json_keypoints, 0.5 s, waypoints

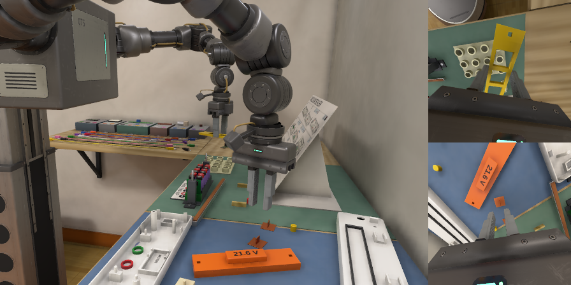R 571 -278 94, 0 0 -100, -84 54 0, 21. L 476 286 115, 0 0 -100, 49 87 0, 46. Camera 498 -830 337, -4 97 -23, 100 5 3
{"right": {"points": [570.9, -277.9, 214.4, 587.8, -289.0, 94.4, 553.5, -267.1, 94.5]}, "left": {"points": [476.1, 285.8, 235.4, 492.4, 315.1, 115.5, 459.8, 257.4, 115.3]}}

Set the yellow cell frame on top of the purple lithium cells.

{"right": {"points": [570.3, -276.5, 168.3, 584.9, -285.7, 48.3, 555.7, -267.2, 48.3]}, "left": {"points": [454.0, 149.3, 235.9, 480.9, 164.5, 116.1, 427.9, 135.5, 115.7]}}
